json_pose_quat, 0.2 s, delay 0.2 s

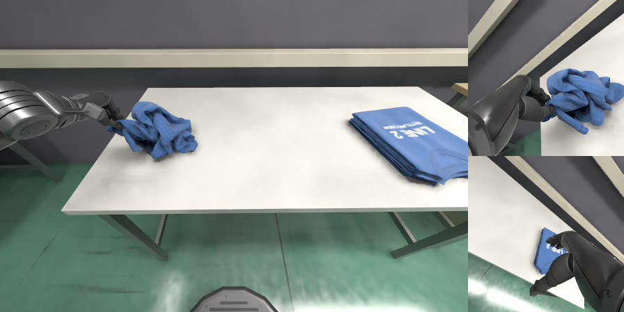R 375 -460 364, 0 0 -100, 100 0 0, 96, tips 15 -12 123, 21 106 124, 4 106 125, -13 107 122, -28 104 102. L 570 337 168, 37 0 -93, -93 0 -37, 1, tips 15 -36 125, 22 -52 126, 3 -52 127, -12 -47 122, -28 -49 109. Base. Head 0 38. Camera 157 0 467, 68 0 -73, 0 -100 0
{"right": {"position": [0.375, -0.460, 0.364], "rotation": [0.001, -0.707, -0.707, 0.001], "gripper": 0.096, "thumb": [0.015, -0.012, 0.123], "index": [0.021, 0.106, 0.124], "middle": [0.004, 0.106, 0.125], "ring": [-0.013, 0.107, 0.122], "little": [-0.028, 0.104, 0.102]}, "left": {"position": [0.570, 0.337, 0.168], "rotation": [0.131, -0.694, 0.695, -0.133], "gripper": 0.001, "thumb": [0.015, -0.036, 0.125], "index": [0.022, -0.052, 0.126], "middle": [0.003, -0.052, 0.127], "ring": [-0.012, -0.047, 0.122], "little": [-0.028, -0.049, 0.109]}, "base": [0.000, 0.000, 0.000], "head": [-0.002, 0.663]}

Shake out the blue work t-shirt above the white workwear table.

{"right": {"position": [0.376, -0.460, 0.364], "rotation": [0.002, -0.707, -0.707, 0.000]}, "left": {"position": [0.574, 0.298, 0.231], "rotation": [0.163, -0.675, 0.698, -0.178], "gripper": 0.000, "thumb": [0.022, -0.083, 0.098], "index": [0.018, -0.024, 0.112], "middle": [0.005, -0.036, 0.118], "little": [-0.028, -0.050, 0.109]}}
